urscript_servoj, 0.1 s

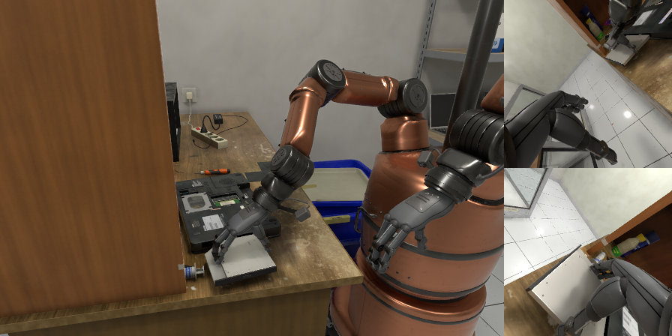R joints -8 75 28 68 80 -45 -97, 635 91 33, 4 1 -100, 100 1 4, 81, tips 13 -17 100, 18 94 101, 4 95 102, -10 94 100. L joints 6 12 -15 127 -25 0 -1, 438 302 146, -1 0 -100, -100 0 1, 81, tips 13 10 103, 18 -89 104, 3 -89 105, -11 -90 102. Torso joints 35. Camera 803 627 483, -30 -86 -40, -94 33 0
servoj([-0.1470, 1.3176, 0.4861, 1.1843, 1.3886, -0.7935, -1.6918]) # right
rq_move(0) # right
set_thumb([0.013, -0.017, 0.100]) # right
set_index([0.018, 0.094, 0.101]) # right
set_middle([0.004, 0.095, 0.102]) # right
set_ring([-0.010, 0.094, 0.100]) # right
servoj([0.1107, 0.2137, -0.2655, 2.2219, -0.4445, -0.0021, -0.0211]) # left
rq_move(0) # left
set_thumb([0.013, 0.010, 0.103]) # left
set_index([0.018, -0.089, 0.104]) # left
set_middle([0.003, -0.089, 0.105]) # left
set_ring([-0.011, -0.090, 0.102]) # left
set_torso([0.035])

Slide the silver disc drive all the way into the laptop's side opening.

servoj([-0.1474, 1.3163, 0.4868, 1.1847, 1.3893, -0.7942, -1.6922]) # right
set_thumb([0.013, -0.004, 0.104]) # right
set_index([0.018, 0.086, 0.104]) # right
set_middle([0.004, 0.093, 0.103]) # right
set_ring([-0.010, 0.092, 0.101]) # right
